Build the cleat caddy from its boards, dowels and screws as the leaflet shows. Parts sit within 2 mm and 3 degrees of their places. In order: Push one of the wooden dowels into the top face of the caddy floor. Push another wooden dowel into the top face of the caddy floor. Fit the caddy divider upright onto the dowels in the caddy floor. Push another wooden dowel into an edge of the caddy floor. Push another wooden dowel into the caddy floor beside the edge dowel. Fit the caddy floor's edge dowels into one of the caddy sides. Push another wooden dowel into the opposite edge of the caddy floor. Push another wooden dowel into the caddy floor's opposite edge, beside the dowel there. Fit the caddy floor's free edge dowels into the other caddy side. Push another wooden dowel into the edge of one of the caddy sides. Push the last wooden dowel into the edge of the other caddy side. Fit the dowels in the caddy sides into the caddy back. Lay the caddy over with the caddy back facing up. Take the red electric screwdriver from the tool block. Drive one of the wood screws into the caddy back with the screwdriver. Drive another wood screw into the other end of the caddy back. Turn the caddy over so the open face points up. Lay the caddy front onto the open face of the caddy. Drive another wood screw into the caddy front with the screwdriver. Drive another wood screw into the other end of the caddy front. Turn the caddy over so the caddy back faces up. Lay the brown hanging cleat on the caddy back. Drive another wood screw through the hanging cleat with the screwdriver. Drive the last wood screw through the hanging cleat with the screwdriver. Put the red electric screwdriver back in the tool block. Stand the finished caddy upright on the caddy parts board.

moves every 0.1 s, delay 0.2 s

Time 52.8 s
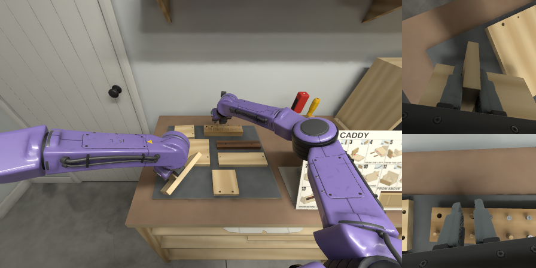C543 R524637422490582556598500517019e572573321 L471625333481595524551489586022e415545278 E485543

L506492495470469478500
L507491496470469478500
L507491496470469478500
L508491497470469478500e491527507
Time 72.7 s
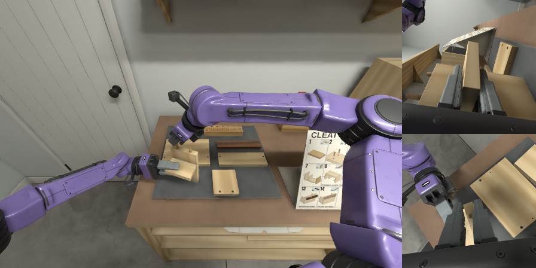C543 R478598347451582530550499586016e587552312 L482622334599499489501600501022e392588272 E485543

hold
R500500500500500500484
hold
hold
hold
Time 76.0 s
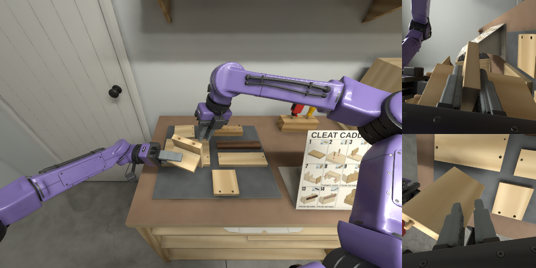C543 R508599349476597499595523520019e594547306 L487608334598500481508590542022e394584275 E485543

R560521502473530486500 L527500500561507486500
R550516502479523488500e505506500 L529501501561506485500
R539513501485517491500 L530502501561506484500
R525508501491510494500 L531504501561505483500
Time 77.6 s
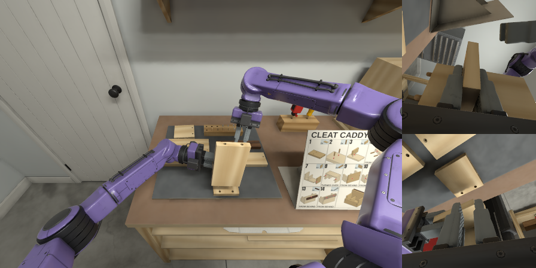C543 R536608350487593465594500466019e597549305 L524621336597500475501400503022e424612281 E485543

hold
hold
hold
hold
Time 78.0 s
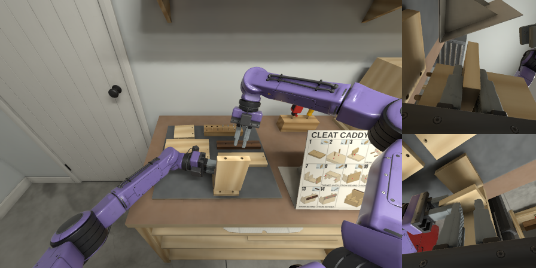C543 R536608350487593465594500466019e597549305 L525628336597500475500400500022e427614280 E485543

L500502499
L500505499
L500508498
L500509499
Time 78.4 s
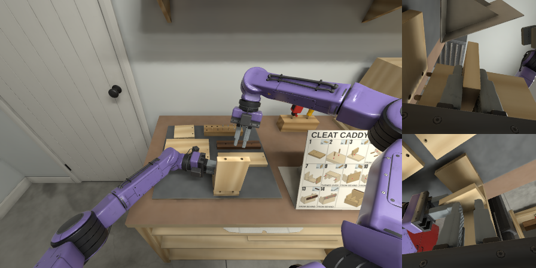C543 R536608350487593465594500466019e597549305 L525629336597500475500400500022e427614280 E485543

L500510499
L500510500
L500509499
L500508499
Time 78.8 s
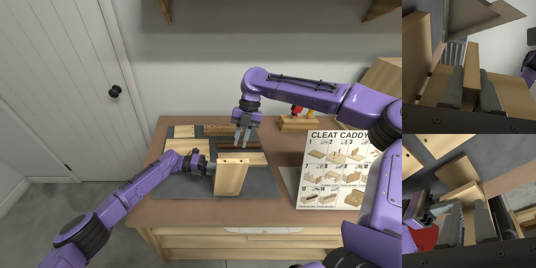C543 R536608350487593465594500466019e597549305 L525631336597499475499400501022e428615280 E485543

hold
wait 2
L500510499
L500513499
L500515499
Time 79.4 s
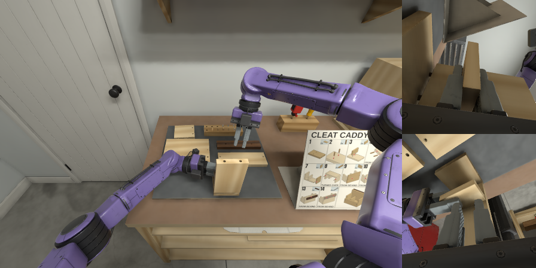C543 R536608350487593465594500466019e597549305 L525631337597499475499400501022e429615280 E485543

L500517499
L500518499
L500518499
L500519499
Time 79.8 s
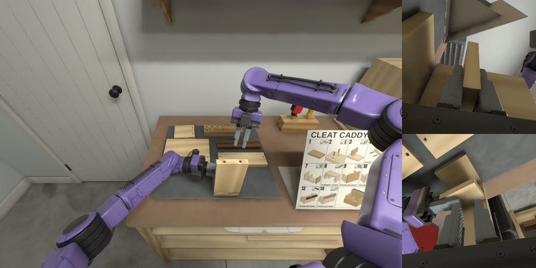C543 R536608350487593465594500466019e597549306 L525632337597499475499400501022e430616281 E485543

L500519499501500501500
L500519499
L500520499
hold
hold
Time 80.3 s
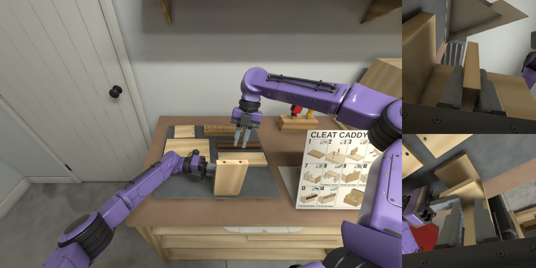C543 R536608350487593465594500466019e597549306 L525633337597499475499400501022e430616281 E485543

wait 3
R501502505
R501502507
hold
R501502505
hold
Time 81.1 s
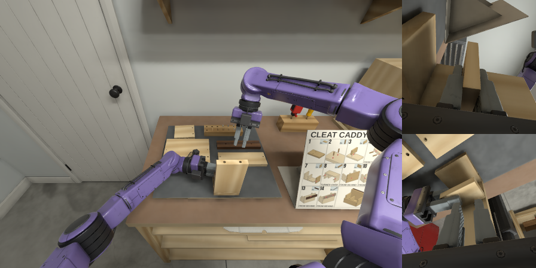C543 R536608351487593465594500466019e597549307 L525633338597499475499400501022e431616281 E485543

hold
R498506514505497500500
R494510527511494500500
R489516546521488500500
R484519561529484500500
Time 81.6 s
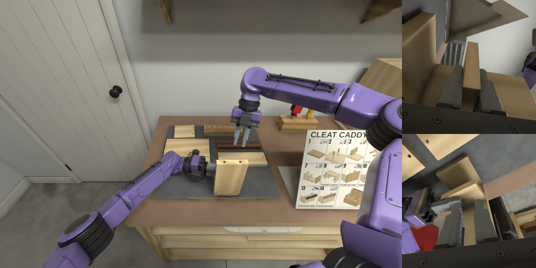C543 R536609354488594469595501468019e596550308 L525633338597499475499400500022e430616281 E485543

R480521574535480501500
R477522582538478501500
R475524586540477501500e483519516
R474526587540477501500e483523516
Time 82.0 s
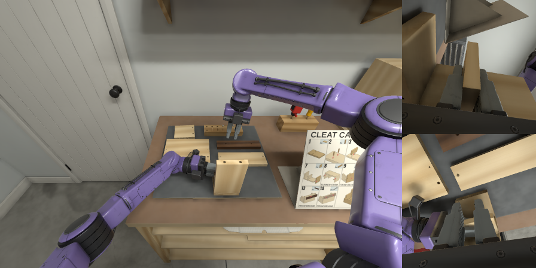C543 R530615373491600499599508489019e590552312 L525633338597499476499400500022e431616281 E485543

R474529585541478501500e485526515
R475531580540478501500e486528514
R477533571537480501500e487528512
R480534559532482501500e489530510
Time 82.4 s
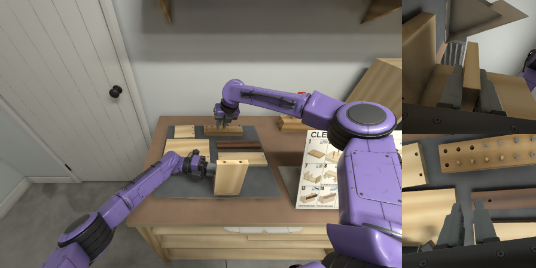C543 R522623399487592537598507516019e584560317 L525633337597499476499400501022e430616281 E485543

R486534543523487501500e488525509
R491531529514492501500e490520506
R496523517e492512504
Re496507502
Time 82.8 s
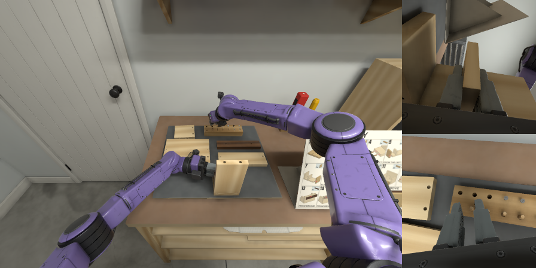C543 R517633414479578559594501533019e580568320 L525633337597499476499400501022e430616281 E485543

R500507505
hold
hold
hold
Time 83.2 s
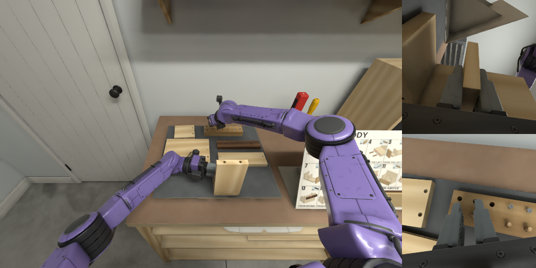C543 R516636416478577560594500534019e579570321 L525633337597499476499400500022e430616281 E485543

hold
hold
R501504503
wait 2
R500503502
hold
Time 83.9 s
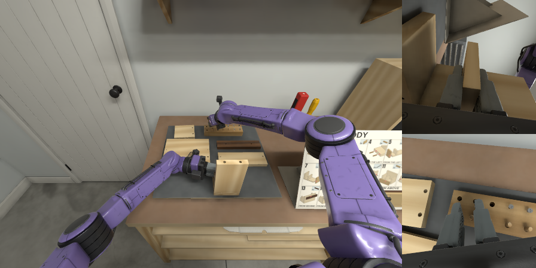C543 R516636416478577560594500534019e579570321 L525633337597499476499400500022e430616281 E485543

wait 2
R501503503 L498506499
L495493500501499503500
L484482500501497510500e464489498
L473472500502494519500e445474497
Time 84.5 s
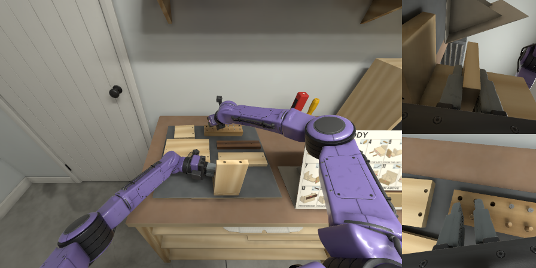C543 R516636416478577560594500534019e579570320 L525633337597499476499400500022e429616280 E485543

L462467498503491527500
L458471495504488533500
L456478495505487535500
L457483496505487536500
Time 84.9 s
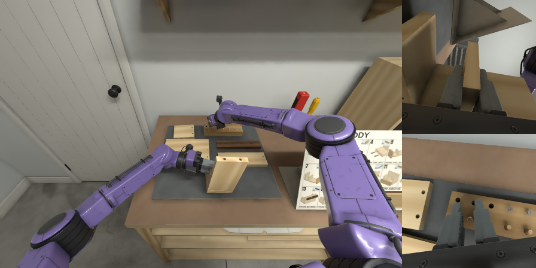C543 R516637415478577560594500534019e579569320 L517625336596521483521402498022e410605279 E485543

L456486496506486536500
L456488495507486537500
L457490494509485537500e484425488
L458492494509485537500
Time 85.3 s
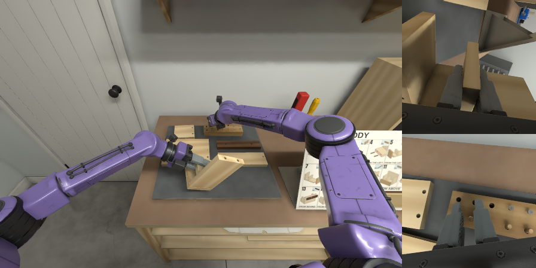C543 R516637415478577560594500534019e578569319 L503620335581558499558419498022e397580277 E485543

L461493495510484536500
L462494496510484536500
L465495496511484536500
L467495495511483535500e530442493
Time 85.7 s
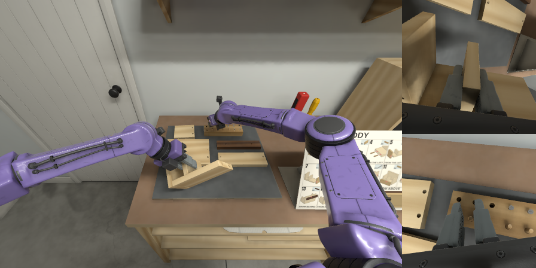C543 R516637415478577560594500534019e579570320 L490618333550584518585448504022e396558273 E485543

L471495495510484532500
L475496495509485529500
L481497495507488524500
L486498495506491519500
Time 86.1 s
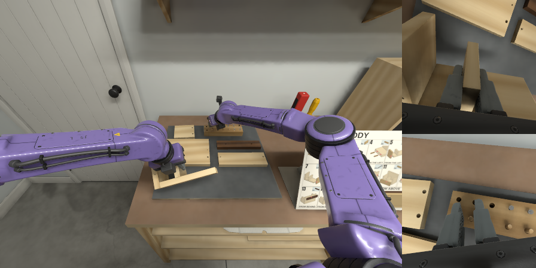C543 R516637415478577560594500534019e578570320 L480617332512593534597481516022e405540271 E485543

L492499496504494512500
hold
hold
hold
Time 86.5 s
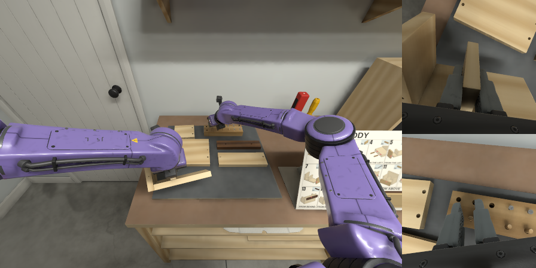C543 R516637415478577560594500534019e578570320 L475617330490591541597499525022e413534270 E485543

hold
L500499500
L500498500
L504491503504500499500
L509482508508500496500
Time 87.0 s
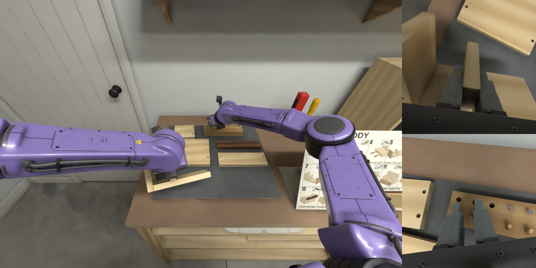C543 R516637415478577560594500534019e578570320 L475617330489591541597500526022e414534270 E485543

L514475513517500491500e494494492
L517471517525499486500e488495489
L517474517530499481500
L516477515531498477500
